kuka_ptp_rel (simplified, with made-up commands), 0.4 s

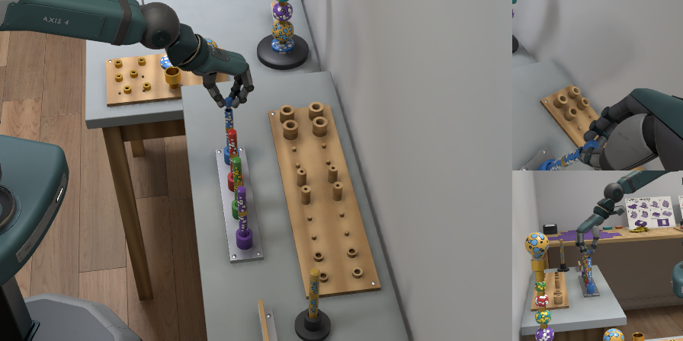R joints -33 -2 117 28 0, 450 271 160, 0 0 -100, 84 55 0, 7, tips 15 36 124, 24 58 125, 6 58 126. Torso joints 491. Base. Camera 835 -831 1210, -20 65 -73, 96 27 -2

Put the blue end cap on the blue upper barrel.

PTP_REL {A1 0.27, A2 0.20, A3 0.55, A4 -0.75, A5 -0.21}
GRIP(0.0)
SET_thumb({thumb_x -1.1, thumb_y 0.6, thumb_z -0.5})
